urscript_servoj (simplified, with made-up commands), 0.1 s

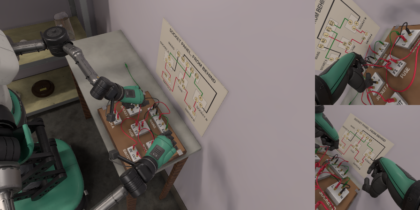R joints 145 100 -121 108 114 -32 -29, 568 -391 170, 53 24 -81, 74 34 58, 5, tips 17 32 106, 18 62 108, 6 44 75, -10 40 66, -21 39 59. L joints 109 -6 -86 78 48 -87 60, 562 -172 119, 20 19 -96, -93 33 -13, 7, tips 18 -32 106, 18 -63 108, 6 -44 74, -10 -41 66, -21 -39 59. Torso joints 152. Base. Camera 312 -644 900, 35 46 -82, 87 -48 10
right: servoj([2.5352, 1.7491, -2.1194, 1.8908, 1.9968, -0.5522, -0.5052])
right: rq_move(241)
right: set_thumb([0.017, 0.032, 0.106])
right: set_index([0.018, 0.062, 0.108])
right: set_middle([0.006, 0.044, 0.075])
right: set_ring([-0.010, 0.040, 0.066])
right: set_little([-0.021, 0.039, 0.059])
left: servoj([1.9104, -0.1054, -1.4935, 1.3580, 0.8428, -1.5101, 1.0484])
left: rq_move(237)
left: set_thumb([0.018, -0.032, 0.106])
left: set_index([0.018, -0.063, 0.108])
left: set_middle([0.006, -0.044, 0.074])
left: set_ring([-0.010, -0.041, 0.066])
left: set_little([-0.021, -0.039, 0.059])
set_torso([0.152])
set_base([0.000, 0.000, 0.0000])

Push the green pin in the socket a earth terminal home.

right: rq_move(242)
right: set_middle([0.006, 0.044, 0.074])
right: set_ring([-0.010, 0.040, 0.067])
right: set_little([-0.022, 0.039, 0.059])
left: servoj([1.9157, -0.1033, -1.4862, 1.3531, 0.8461, -1.5110, 1.0381])
left: set_thumb([0.018, -0.032, 0.107])
left: set_index([0.019, -0.063, 0.108])
left: set_middle([0.006, -0.044, 0.075])
left: set_ring([-0.010, -0.040, 0.066])
left: set_little([-0.021, -0.039, 0.060])
set_base([0.000, 0.000, 0.0004])
